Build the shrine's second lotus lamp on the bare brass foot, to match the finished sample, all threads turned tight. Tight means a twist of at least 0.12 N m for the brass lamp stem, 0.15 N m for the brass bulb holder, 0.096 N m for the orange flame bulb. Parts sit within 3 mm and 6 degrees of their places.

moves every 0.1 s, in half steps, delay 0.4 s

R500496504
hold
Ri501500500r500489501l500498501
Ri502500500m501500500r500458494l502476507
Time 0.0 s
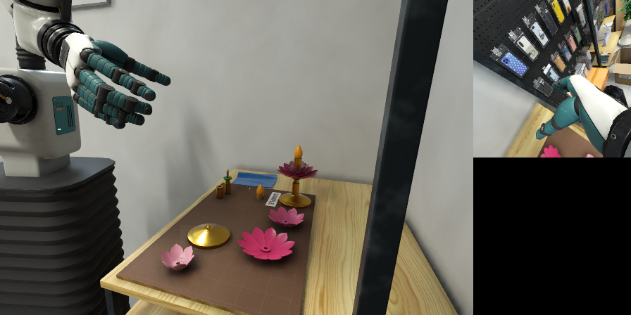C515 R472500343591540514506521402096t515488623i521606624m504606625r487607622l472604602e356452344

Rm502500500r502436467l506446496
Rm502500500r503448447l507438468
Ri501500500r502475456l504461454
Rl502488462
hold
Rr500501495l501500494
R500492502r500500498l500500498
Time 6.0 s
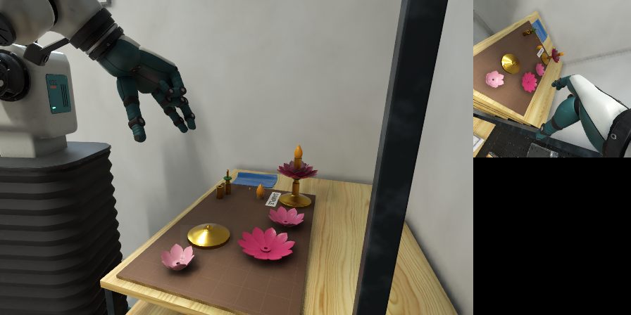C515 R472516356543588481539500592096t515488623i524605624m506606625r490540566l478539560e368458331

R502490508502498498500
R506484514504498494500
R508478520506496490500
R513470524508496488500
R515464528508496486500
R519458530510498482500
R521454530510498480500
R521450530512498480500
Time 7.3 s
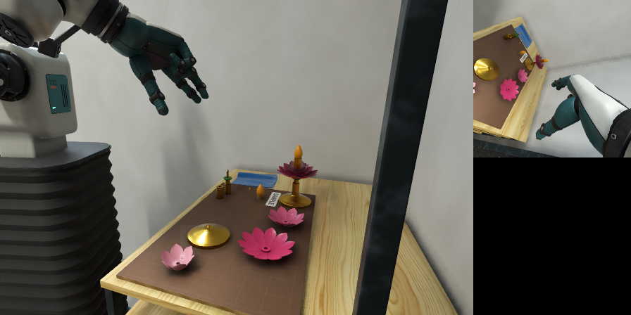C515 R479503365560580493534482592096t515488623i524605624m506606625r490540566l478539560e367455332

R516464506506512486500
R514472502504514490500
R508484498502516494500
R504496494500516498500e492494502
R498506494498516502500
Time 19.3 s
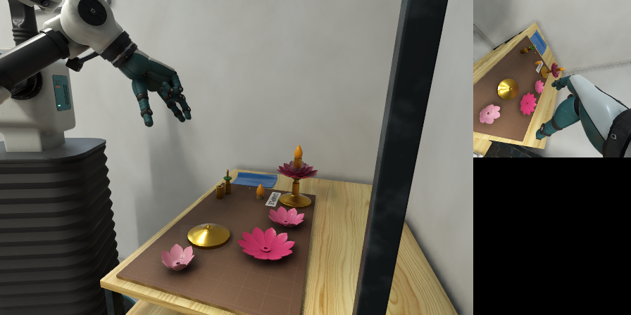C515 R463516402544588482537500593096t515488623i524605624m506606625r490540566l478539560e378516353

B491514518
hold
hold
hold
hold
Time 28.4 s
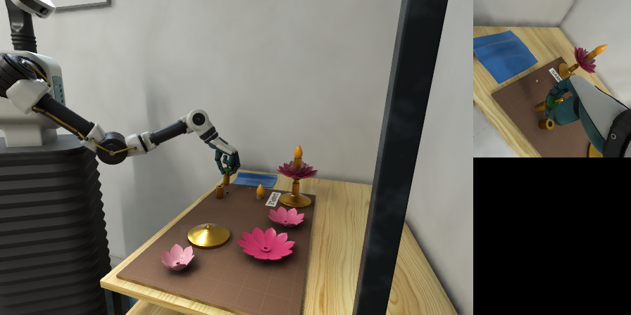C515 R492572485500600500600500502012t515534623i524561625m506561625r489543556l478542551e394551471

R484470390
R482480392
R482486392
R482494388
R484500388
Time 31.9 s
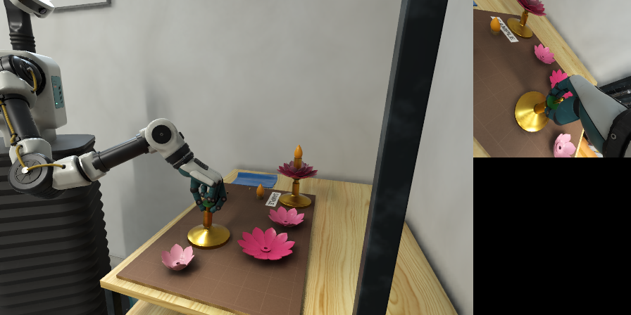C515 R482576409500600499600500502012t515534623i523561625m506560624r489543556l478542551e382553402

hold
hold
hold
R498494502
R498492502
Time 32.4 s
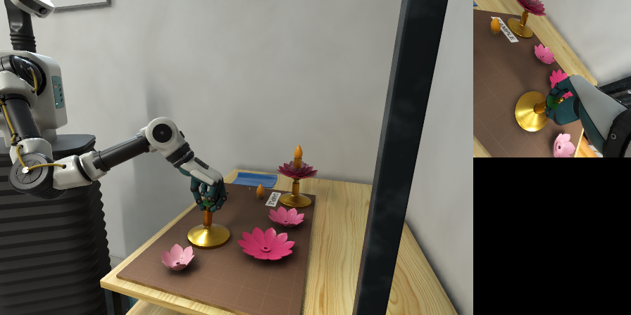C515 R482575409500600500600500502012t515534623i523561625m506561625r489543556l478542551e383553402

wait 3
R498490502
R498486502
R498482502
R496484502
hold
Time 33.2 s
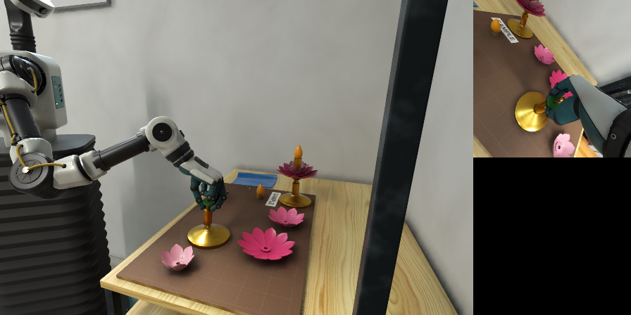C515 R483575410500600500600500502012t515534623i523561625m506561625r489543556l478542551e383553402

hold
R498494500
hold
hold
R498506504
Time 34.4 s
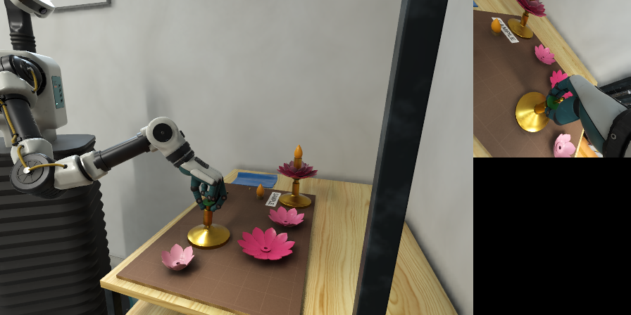C515 R483576410500600500600500502012t515534623i523561625m506561625r489543556l478542551e383554402

hold
R498500500
R498492500
R498490502
hold
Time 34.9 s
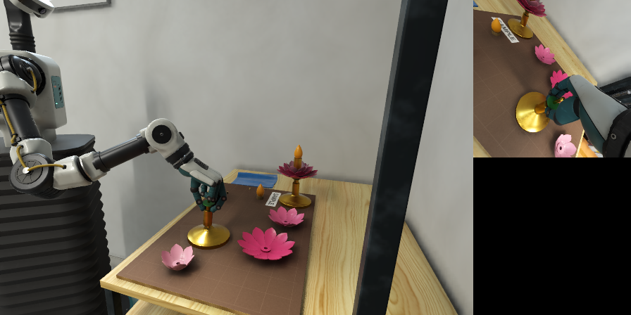C515 R483576410501600499600499502012t515534623i523560625m506560624r489543556l478542551e382554402

hold
hold
hold
hold
R498494502
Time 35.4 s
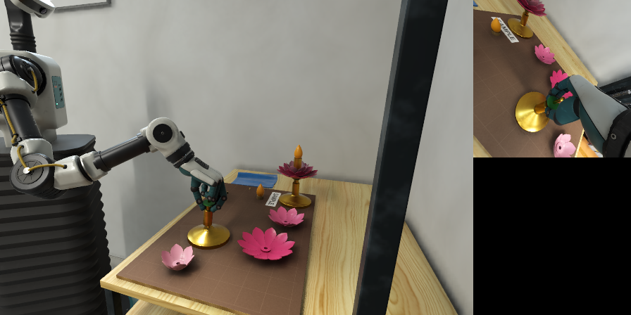C515 R483576410500600500600500502012t514534623i523561625m506561625r489543556l478542551e383553402

R498492502
hold
hold
R498494500t502508497
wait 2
R498490502
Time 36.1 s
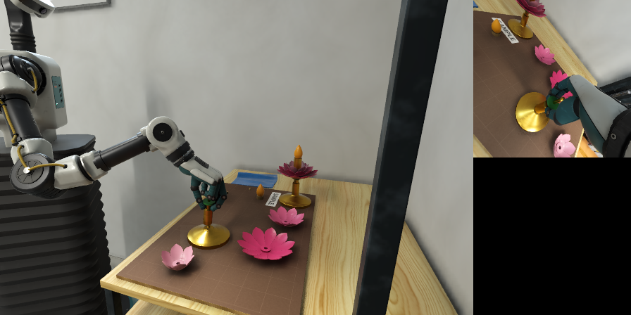C515 R483575410500600500600500502012t514534623i523561625m506561625r489543556l478542551e383553402

R498486502
R498484502
R496486502
R496488502
hold
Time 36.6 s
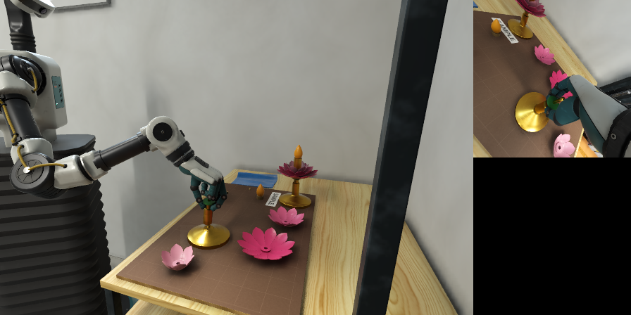C515 R483574410500600500600500502012t515534623i523561625m506560625r489543556l478542551e383553402

hold
Rt500508498
hold
R502500498
R508508492
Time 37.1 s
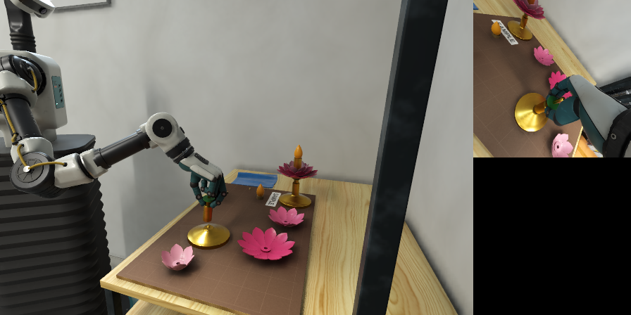C515 R483573410500600500600500502012t515534623i523561625m506560625r489543556l478542551e383553402

R510512492
R506510496
R502508500
R498508502
R496506502
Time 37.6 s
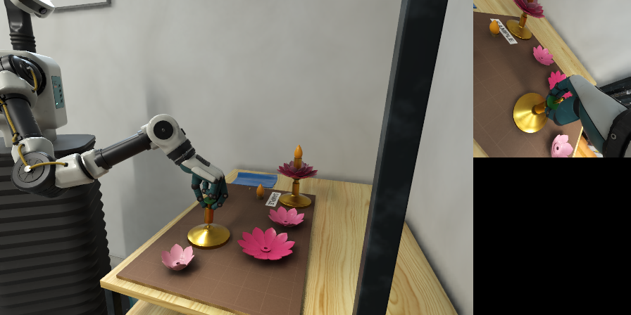C515 R484575409500600500600500502012t515534623i523561625m506560625r489543556l478542551e384553402

hold
R496504500
hold
hold
R496496502
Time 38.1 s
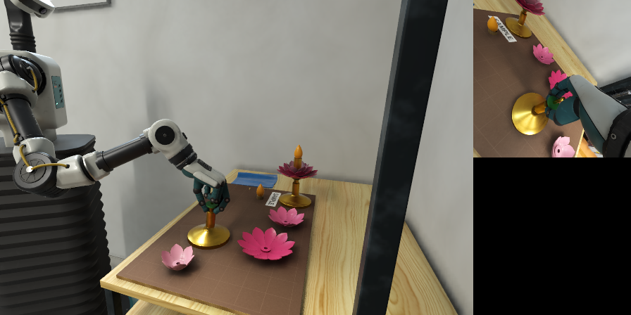C515 R485576408501600499600499502012t515534623i523561625m506560625r489543556l478542551e384553403

R496490502
hold
R498490502
hold
hold
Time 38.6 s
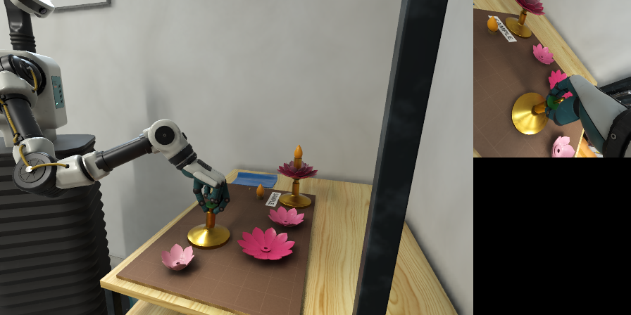C515 R484576408500600500600500502012t515534623i523561625m506561625r489543556l478542551e384553403

hold
hold
R498494502
R498492502
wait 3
R498490500
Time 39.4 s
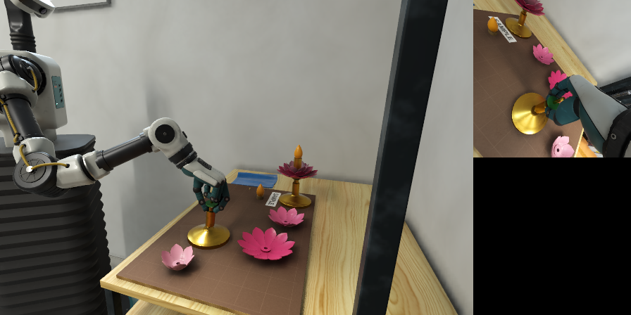C515 R485576408500600500600500502012t515534623i523561625m506561625r489543556l478542551e384553403

R498486500
R498482502
R496484502
R496488502
hold
hold
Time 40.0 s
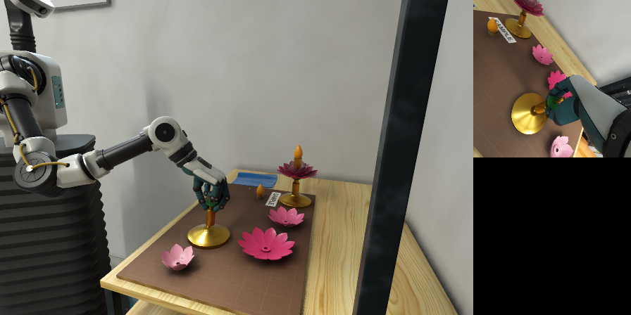C515 R485574408500600500600500502012t515534623i523561625m506561625r489543556l478542551e385552402

R490504506502500500500
R484512508
R486514508
R492510504
R498508502
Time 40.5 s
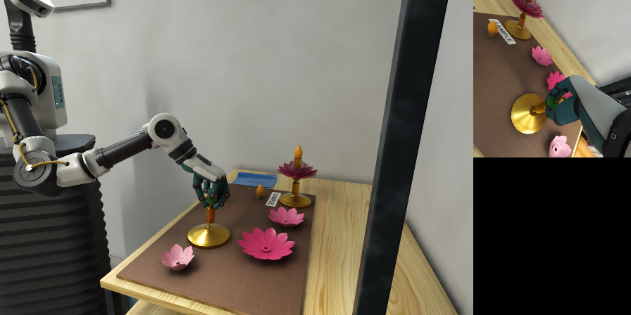C515 R484573409500600500600500502012t515534623i523561625m506561625r489543556l478542551e384552402

R498508502
R498508502
hold
R498508500
hold
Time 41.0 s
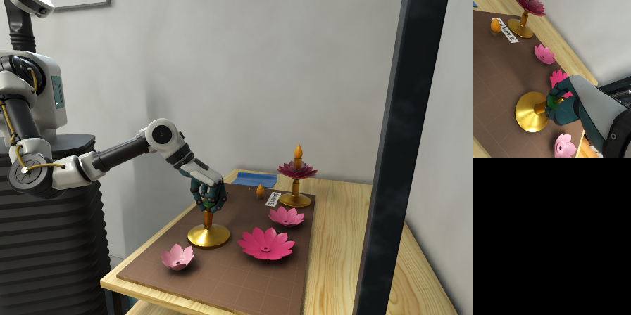C515 R483576410501600500600499502011t515534623i523560625m506560624r489543556l478542551e382553402

hold
R498500502
R498492502
R498490502
hold
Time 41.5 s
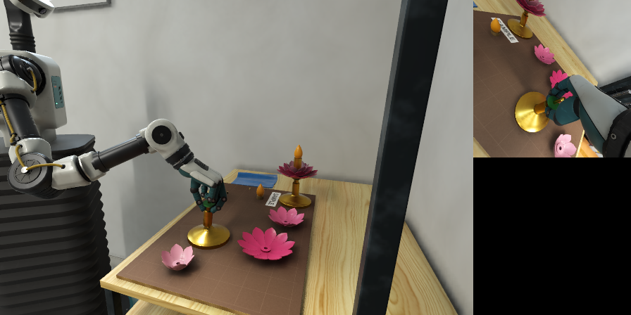C515 R483576409501600500600499502011t515534623i523560625m506560624r489543556l478542551e382553402

hold
hold
hold
hold
R498492502
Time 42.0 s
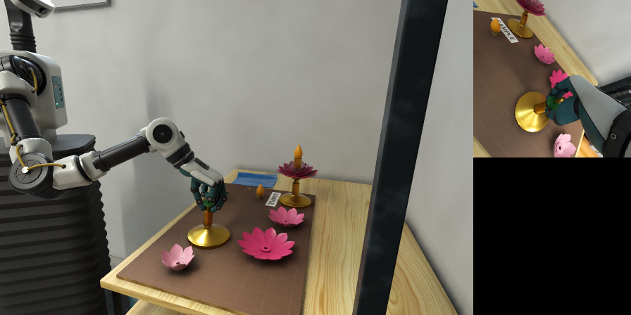C515 R483576409500600500600500502011t515534623i523560625m506560625r489543556l478542551e383553401

hold
hold
hold
R498480508
R498470520
R499472546
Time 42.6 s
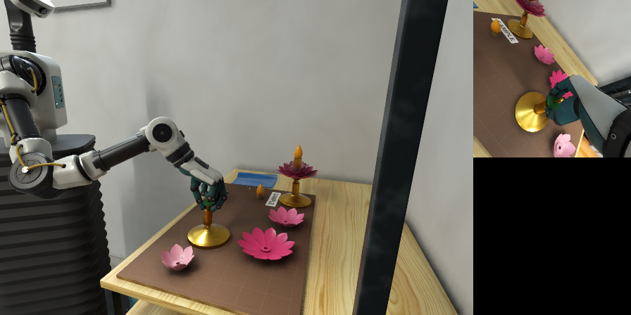C515 R483575409500600501600500502011t515534623i523560625m506560625r489543556l478542551e383553401

R499488570
R502506590
R502518596
R502530588
R499534570
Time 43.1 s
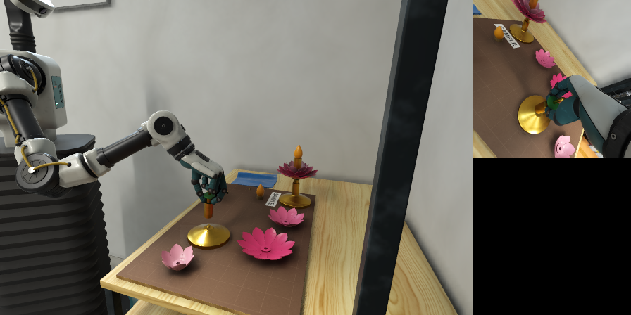C515 R483572417500600501600500502011t515534623i523560625m506560625r489543556l478542551e385555408

R499536542
R498534520
R498522506
hold
hold
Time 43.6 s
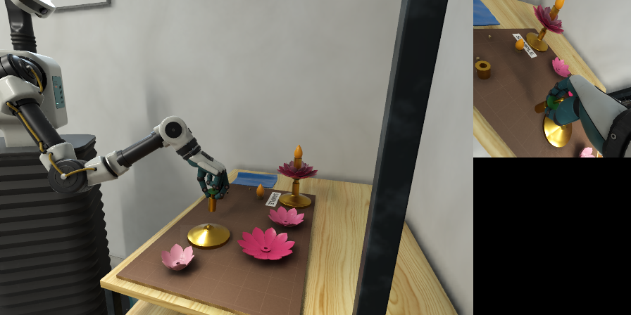C515 R483579435500600500600500502011t515534623i523560625m506560625r489543556l478542551e386562427

hold
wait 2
R492502506494500492500
R486510508488500484500
R486514508490500486500
R494508504
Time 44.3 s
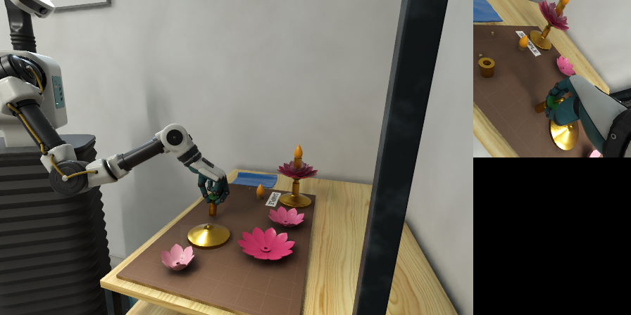C515 R484583436500600500600500502011t515534623i523560625m506560625r489543556l478542551e385563428

hold
hold
R498496502
hold
hold
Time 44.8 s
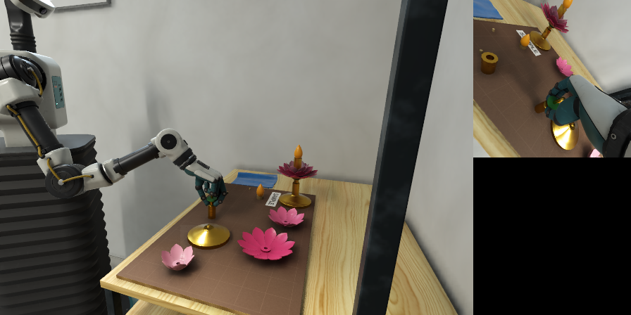C515 R482585437507600495600493502011t515534623i523560625m506560625r489543556l478542551e380566430

hold
Rt501505499i499497500m500495498
Rt500502500i500499500m500498500
Rt500499500i500501500m500501500
Rt500497500i500503500m500504500
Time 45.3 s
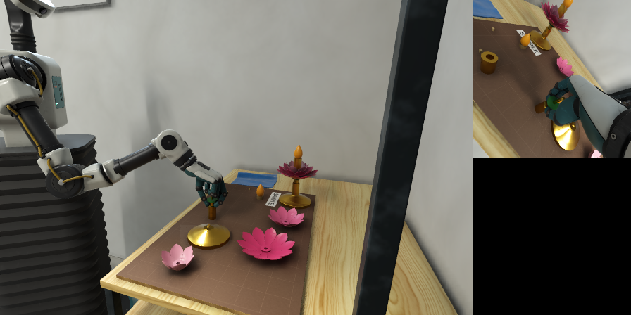C515 R482586437507600495600493502011t515534623i523560625m506560625r489543556l478542551e380566431

R498498500t500495500i500505500m500506500
Rt500485501i500515500m500514501r500500503l501498502
Rt500484500i500513500r500499504l500499503
Rt500490500m501509500r500498507l501498506
Rt500497500r500499504l500500504
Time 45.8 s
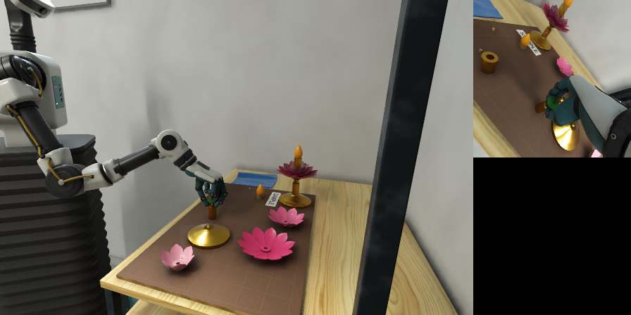C515 R482586437507600495600493502018t515531623i523564625m506564625r489543556l478542551e380566431

Rr500501504
Rr500500502l500500502
R498502502502500504500r500500502
R498508502506500508500
R500514502508500510500r500500501l501500501
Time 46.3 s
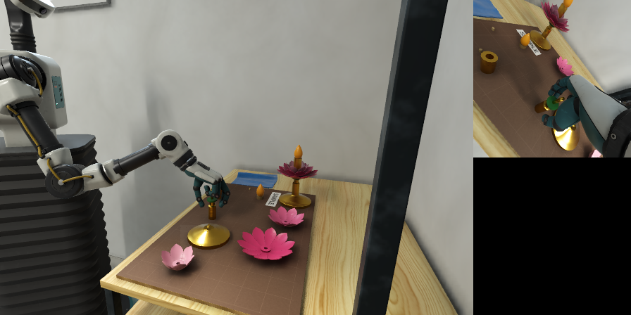C515 R482586437507600495600493502044t515517624i523576625m506576625r490541563l478540557e380566430

R500514502508500510500r500499501
R498508502
Rr500499501l500499501
hold
hold
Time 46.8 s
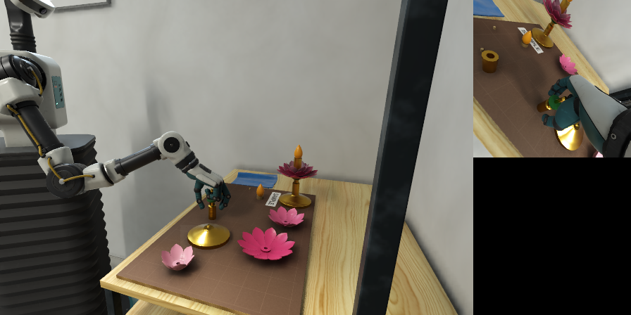C515 R482589437501600500600499502044t515518624i523577625m507576625r490541565l479540559e382565430

hold
Rt500512500i501489500m500488500
hold
Rt500511500i500488500m500488500
Ri500495500
Ri500495500m500499500
Rt500500499i500499499m500498499
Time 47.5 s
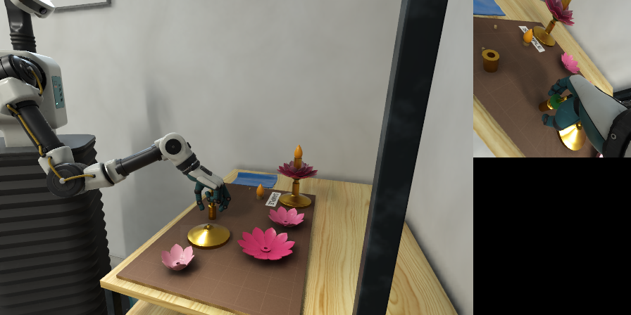C515 R482589437500600500600500502033t515523624i524571625m507571625r490540566l478539560e382565429

Rt501505498i499498499m500497498r500500499l501501499
Rt501509498i499497499m499495498r500500497l501501497
R498494502t501507499m500497499
R498490502m500497499r500500497l501500497
R498484502t500506499i499496499m500495499r500500497l501500498
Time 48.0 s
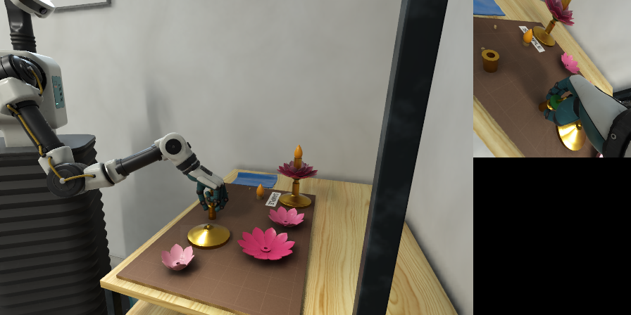C515 R482589437501600500600499502020t515529624i524564625m507564625r490540566l478539560e382565429

R498480502500500500500t500507498i499495499l500500498
R498472500r500500497l500500498
R498466500
R498460500t501509498r500501497l500501498
R498458502t501510498m500495498l500501498
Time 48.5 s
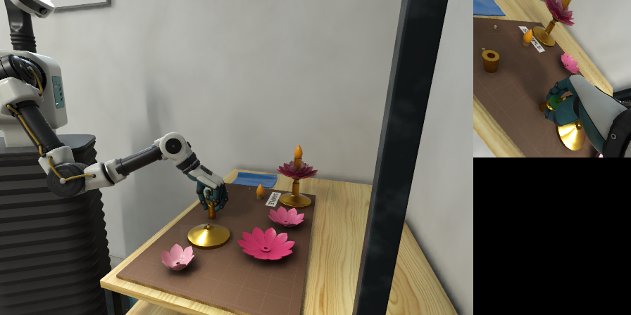C515 R482588437500600500600500502018t515530624i524563625m506563625r490540562l479540556e382565429

R498464502t501511497i500495499m500494498r500501498l500501498
Rt501512497r500501498l500501498
Ri499494498
Rr500501499l500501499
hold
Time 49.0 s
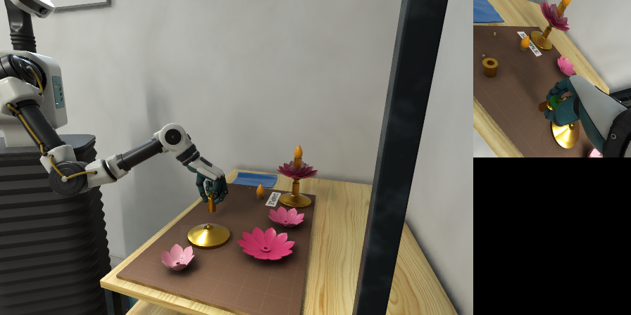C515 R482580437500600500600500502018t515530624i523563625m506563625r490541558l478541553e385563429

R498494498
R498484486r500502499
R497472470
R497464448
R497464432
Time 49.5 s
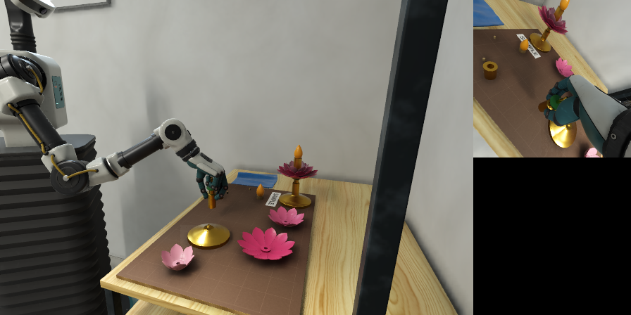C515 R482579437500600500600500502017t515530624i524563625m507563626r490542556l478542551e385563429

R496468418
R496472416
R496484424
R497498436
R497514462
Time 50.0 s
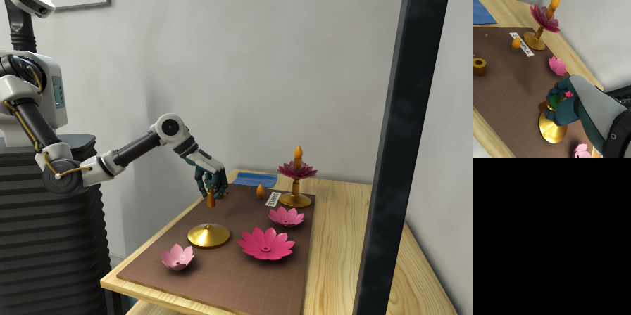C515 R482573424500600500600500502017t515530624i524563625m507563626r490544555l478542551e386558415

R498520482
R498516498
hold
hold
hold
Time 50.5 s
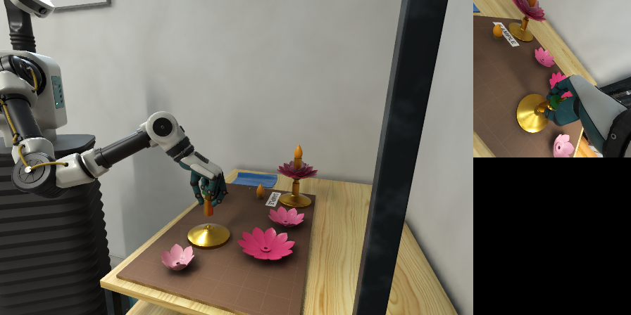C515 R482574410500600500600500502017t515530624i524563625m507562626r490544555l478542551e383553402

R496508502
R496520502
R496520502
R498512502
R498506502t500511497
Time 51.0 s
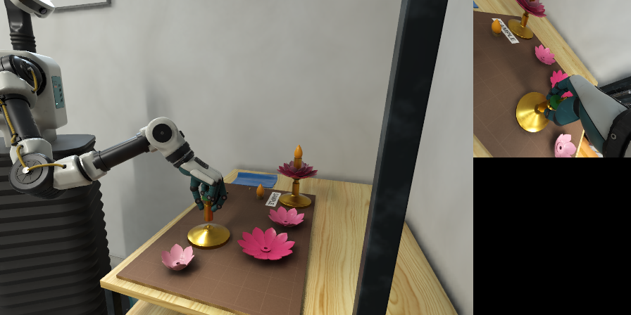C515 R482576410500600500600500502017t515530624i524563625m507562626r490544555l478542551e382554402

R498508502
hold
hold
hold
R496498502500540502500
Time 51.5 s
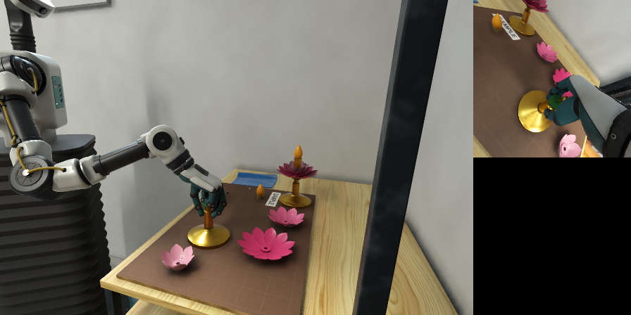C515 R482581410500600500600500502017t514530624i524563625m507563626r490544555l478542551e381555403

R496498502500580502500
R498498504500604500500
R498498504498606500500m499493497
R498498502498608500500
R498498502498608502500
R498498502500606502500
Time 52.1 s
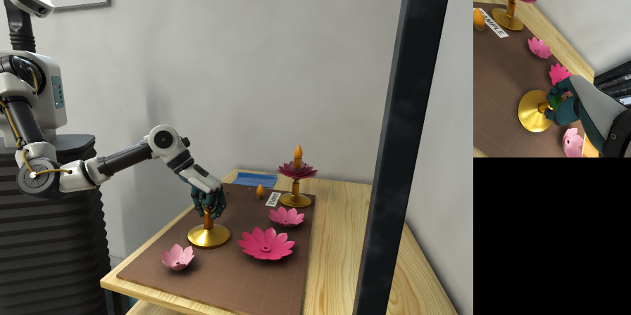C515 R482581410500600501595500470017t514531624i524563625m507563626r490544555l478542551e384559414

R498498502500608500500
R498498502498606500500
R498496502498602502500
R498496502498586502500t503511497
R498496502500568500500
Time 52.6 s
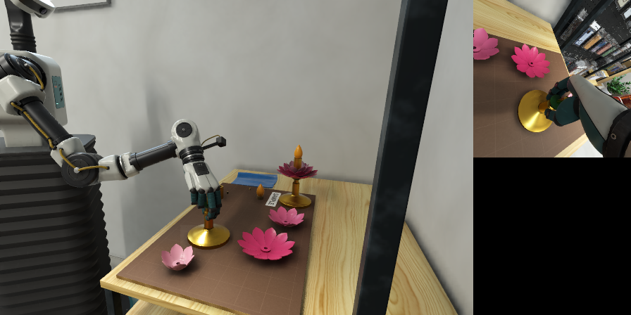C515 R483581410500600501537501407017t513531624i524563625m506563625r490544555l478542551e398554435

R498496500500556500500
R498496500500550500500
R498494500500536500500
R498490502
hold
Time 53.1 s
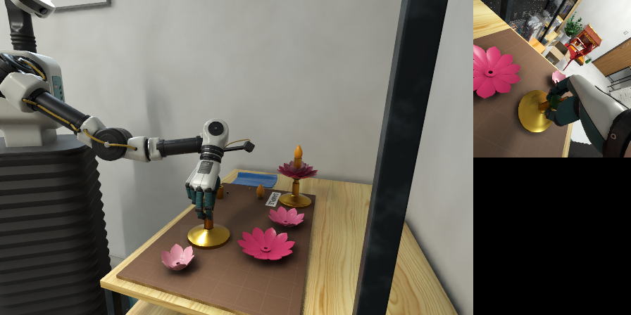C515 R483581410500600500466500406017t514531624i524563625m506563625r490544555l478542551e412536443

hold
R498490502500494498500t503509498i499495499
R498492502500486498500t501504499i500498499m500497499
R498492502500466500500t500499500i500501500m500501500
R498492502500448500500t500497500i500503500m500503500
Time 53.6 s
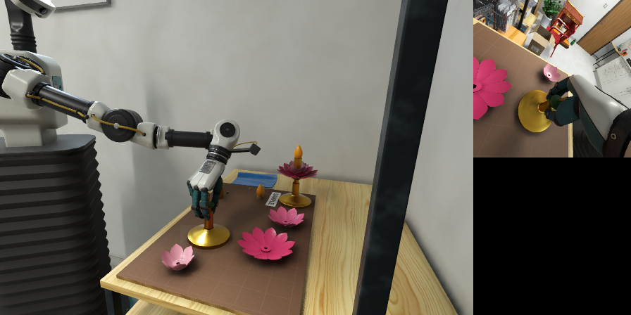C515 R483581410499600500447500415017t514531624i524563625m506563626r490544555l478542551e417527444

R496494502500436500500t499495500i500504500m500505500
R496496500500426498500t500493500i500506500m500507499r500498504l500499503
R496498500500410500500t501495500
R494498500500398500500m501503500r500498507l501498506
R494498502500388500500r500500504l500499503
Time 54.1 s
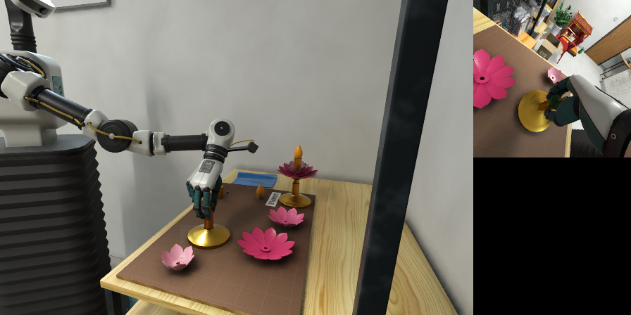C515 R483580410500600500470500405022t514529624i524566626m506566626r490544555l478542551e409541442

R494498500500384498500m500499500r500500504l500500503
R496498500500384498500m500499500l500500502
R496498500500382500500r500500502
R498496500500382500500r500499503l501499503
R498496502502382500500r500499502l501499502
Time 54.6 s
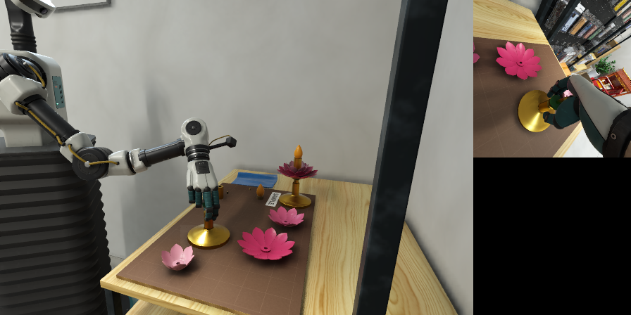C515 R483580410499600500548501412033t515523624i524571626m507572626r490541562l478540556e392558430

R496496502502384500500
R496496500502388500500
R498496498502392500500
R500496498504398500500
R500496498504400500500
